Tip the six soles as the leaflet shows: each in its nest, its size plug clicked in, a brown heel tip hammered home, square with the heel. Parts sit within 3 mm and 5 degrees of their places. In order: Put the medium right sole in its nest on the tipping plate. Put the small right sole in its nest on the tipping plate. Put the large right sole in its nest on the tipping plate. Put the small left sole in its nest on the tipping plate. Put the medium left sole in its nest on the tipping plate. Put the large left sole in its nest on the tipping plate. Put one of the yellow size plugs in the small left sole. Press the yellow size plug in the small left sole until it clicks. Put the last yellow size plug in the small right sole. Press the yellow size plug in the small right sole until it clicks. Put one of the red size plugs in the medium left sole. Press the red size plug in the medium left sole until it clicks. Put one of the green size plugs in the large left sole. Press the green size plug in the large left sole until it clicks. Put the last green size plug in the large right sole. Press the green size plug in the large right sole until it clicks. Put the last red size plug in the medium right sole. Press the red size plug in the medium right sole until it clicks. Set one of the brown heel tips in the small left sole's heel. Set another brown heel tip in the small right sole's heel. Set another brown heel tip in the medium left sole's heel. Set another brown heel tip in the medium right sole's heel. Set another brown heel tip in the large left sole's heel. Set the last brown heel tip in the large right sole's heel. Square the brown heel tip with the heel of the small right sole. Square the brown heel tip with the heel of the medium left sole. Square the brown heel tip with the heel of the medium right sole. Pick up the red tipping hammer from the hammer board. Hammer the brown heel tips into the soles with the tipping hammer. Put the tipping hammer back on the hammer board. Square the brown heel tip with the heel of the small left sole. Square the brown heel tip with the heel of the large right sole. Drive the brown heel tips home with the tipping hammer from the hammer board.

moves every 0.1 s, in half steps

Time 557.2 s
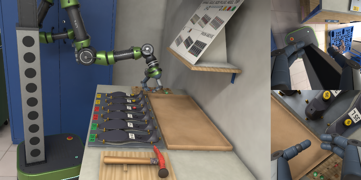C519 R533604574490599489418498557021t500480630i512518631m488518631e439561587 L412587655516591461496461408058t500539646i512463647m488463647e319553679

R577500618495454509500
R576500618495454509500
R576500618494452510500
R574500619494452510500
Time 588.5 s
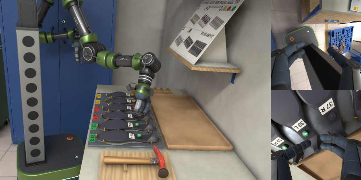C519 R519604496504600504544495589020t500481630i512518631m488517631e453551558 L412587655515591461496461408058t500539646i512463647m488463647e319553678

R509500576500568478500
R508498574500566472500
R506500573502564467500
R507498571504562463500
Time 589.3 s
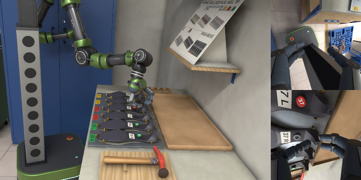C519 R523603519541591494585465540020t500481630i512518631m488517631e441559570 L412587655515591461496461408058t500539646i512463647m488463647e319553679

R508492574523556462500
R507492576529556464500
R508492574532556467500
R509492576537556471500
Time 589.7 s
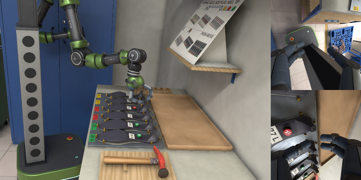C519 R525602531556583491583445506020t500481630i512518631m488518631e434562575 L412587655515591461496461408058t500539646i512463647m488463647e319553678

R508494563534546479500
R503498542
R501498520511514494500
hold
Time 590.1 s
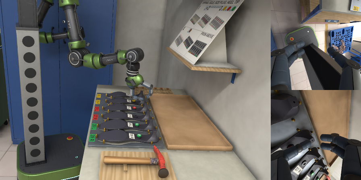C519 R526601538560579492578439486020t500481630i512518631m488517631e430563577 L412587655516591461496461408058t500539646i512463647m488463647e319553678

hold
hold
R502500522513516494500
R505502547526534489500
R509502566537548487500
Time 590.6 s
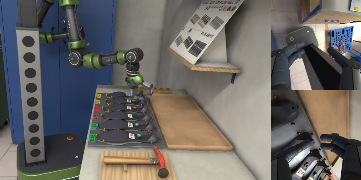C519 R527602541562578491575438477020t500481630i512518631m488518631e429563578 L412587655516591461496461408058t500539646i512463647m488463647e319553678

R510498573543554489500
R511496575545554496500
R512496573546554503500
R513496572545554507500
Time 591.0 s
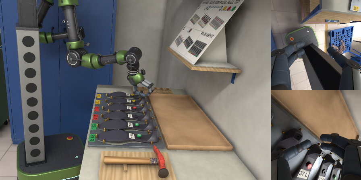C519 R529601552562578491561445442020t500481630i512518631m488518631e427564580 L412587655516591461496461408058t500539646i512463647m488463647e319553678

R513500572544556509500
R512502573541560510500
R511506575538562513500
R512508573533562515500
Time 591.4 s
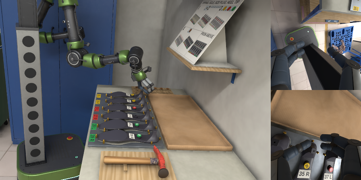C519 R531602564554584490539465415020t500481630i512518631m488518631e427564581 L412587655516591461496461408058t500539646i512463647m488463647e319553678

R512508573529562520500
R512506573524564520500
R513504576521566519500
R513504578515568517500
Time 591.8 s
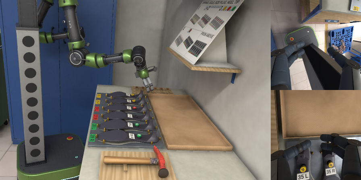C519 R533604575540590485509480402020t500481630i512518631m488518631e429564583 L412587655516591461496461408058t500539646i512463647m488463647e319553678

R514502580510570513500
R512500580505572508500
R514500580500572504500
R514498580500572500500
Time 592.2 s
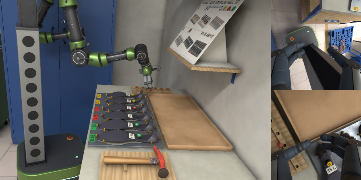C519 R535604588526593475472483406020t500481630i512518631m488518631e431563586 L412587655516591461496461408058t500539646i512463647m488463647e319553679

R513498582497572497500
R513498582498572495500
R513500582496572494500
R514504580496572494500
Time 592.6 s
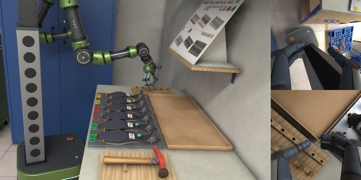C519 R537604600515593465437482425020t500481630i512518631m488518631e434563591 L412587655516591461496461408058t500539646i512463647m488463647e319553679

R514512579497568492500
R512530563498554493500
R507544543498538495500
R502538522
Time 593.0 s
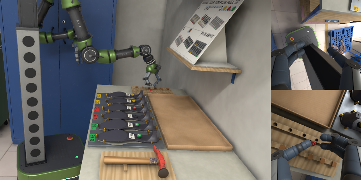C519 R539607610506591460417482447020t500481630i512518631m488518631e440560596 L412587655516591461496461408058t500539646i512463647m488463647e319553679

hold
R499508504501502498500
hold
hold
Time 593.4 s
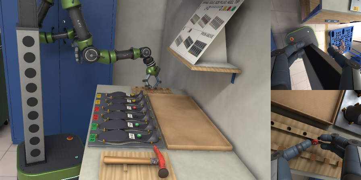C519 R539611612504591459414483453020t500481630i512518631m488518631e441560597 L412587655516591461496461408058t500539646i512463647m488463647e319553679

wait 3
R499498497
hold
hold
R498500499
hold
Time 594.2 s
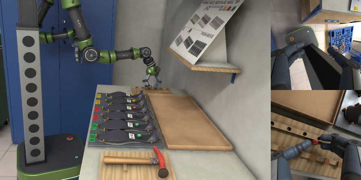C519 R539612612505591459414483452020t500481630i512518631m488518631e441560597 L412587655516591461496461408058t500539646i512463647m488463647e319553678

hold
R497508501
R497518503
R497526503
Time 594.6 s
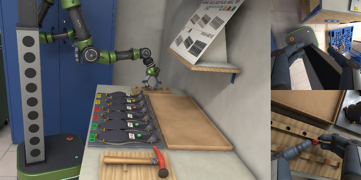C519 R539613612505591459414483452020t500481630i512518631m488518631e441560597 L412587655516591461496461408058t500539646i512463647m488463647e319553678

R497526501
R498518499
hold
hold
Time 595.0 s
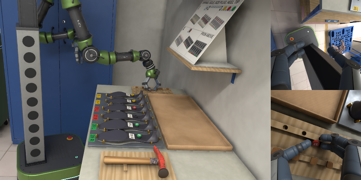C519 R539616612505591459414483452020t500481630i512518631m488517630e440560597 L412587655516591461496461408058t500539646i512463647m488463647e319553678

hold
Rt500505500i500496500m500496500
Ri500495500m500495500
Rt500505500i500495500
Rt500506500i500495500m500495500
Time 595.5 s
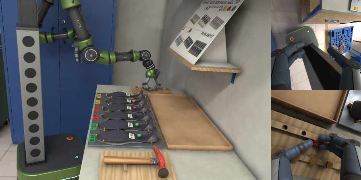C519 R539616612504591459414483452012t500485630i512514631m488514631e440560597 L412587655516591461496461408058t500539646i512463647m488463647e319553678

Rt500501500i500495500m500500501
Ri500495500m500500499
R498500499t500499499i500495500m500500499
Ri500495500
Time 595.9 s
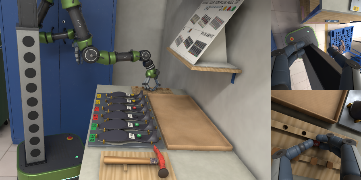C519 R539616612505591459414483452009t500486630i512508631m488514631e440560597 L412587655516591461496461408058t500539646i512463647m488463647e319553678

Rt500503498i500500499m500498499
Rt500505498i500500499m500497499
R498494499t500503499i500501499m500498499
R498474499
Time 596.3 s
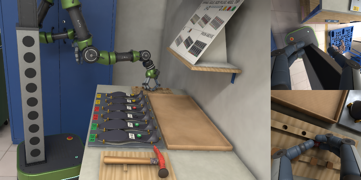C519 R539616612505591459414483452006t500488629i512507630m488514631e440560597 L412587655516591461496461408058t500539646i512463647m488463647e319553678

R499452497502498501500m500497499
R495440485504482501500t500502499
R490442470503464503500i500499500
R484460457504450506500t500502501i500498501m500498501
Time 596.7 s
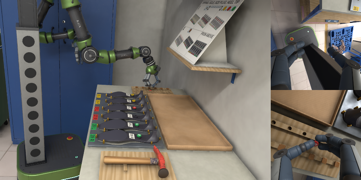C519 R539609611507592461418483446003t500489628i512507630m488512630e439561595 L412587655515591460496461408058t500539646i512463647m488463647e319553678

R488478465503458503500t500503501i500497501m500496501
R493490478t500503502m500496501
Rt500504501m500495500
Rt500501500m500499500
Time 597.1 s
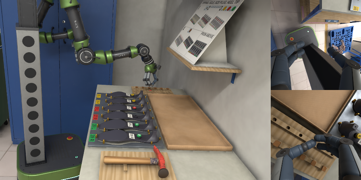C519 R538606606513593464429483431000t500493630i512504631m488508631e436562593 L412587655516591461496461408058t500539646i512463647m488463647e319553678

Rt500503498i500498499m500498499
Rt500503498i500497499m500498499
R497498501500502500500i500498499
R499502508499508497500t500497500i500503500m500503500
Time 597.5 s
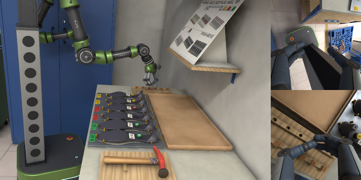C519 R538606606512593464429483432000t500495629i512504631m488506630e435562593 L412587655516591461496461408058t500539646i512463647m488463647e319553678

R499506519499514497500t500490500i500510500m500509500
R498512527497522497500t500487501i500512500m500512501
R498518532497524497500i500511500
R497526529497522497500i500507500m500505500
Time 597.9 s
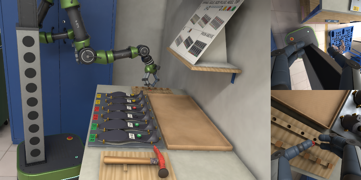C519 R538608610510592461422483440017t500482630i512516630m488517631e437562594 L412587655515591461496461408058t500539646i512463647m488463647e319553678

R498528521497516497500t500498500
R498520512
R498510506
R497502501500502500500
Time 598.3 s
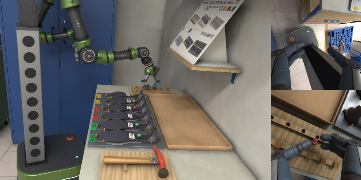C519 R538612613508591460418483445020t500481630i512518630m488518630e438561596 L412587655516591461496461408058t500539646i512463647m488463647e319553679

hold
hold
R500508500
R502518501
R502526501
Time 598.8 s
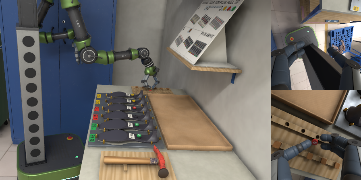C519 R538612613508591460418483445020t500481630i512518630m488518630e438561596 L412587655516591461496461408058t500539646i512463647m488463647e319553678

R500524500
R498518499
hold
hold
